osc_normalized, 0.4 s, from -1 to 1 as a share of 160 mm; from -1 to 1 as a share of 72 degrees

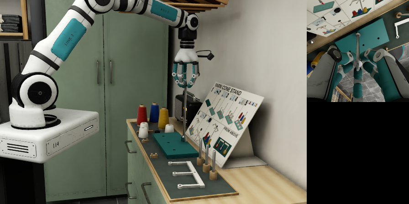R 422 497 282, 0 0 -100, -76 -65 0, 22, tips 0 -19 146, 19 -6 146, 11 16 147, -11 15 147, -18 -6 147. Base. Camera 691 -740 463, -31 93 -20, 95 32 1

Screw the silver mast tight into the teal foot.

[0.000, 0.000, 0.000, -0.001, 0.001, -0.197, 0.99, 0.000, 0.036, 0.000, -0.033, 0.007, 0.001, -0.011, -0.020, -0.001, 0.017, -0.017, -0.001, 0.016, 0.006, -0.001, 0.000, 0.000, 0.000]
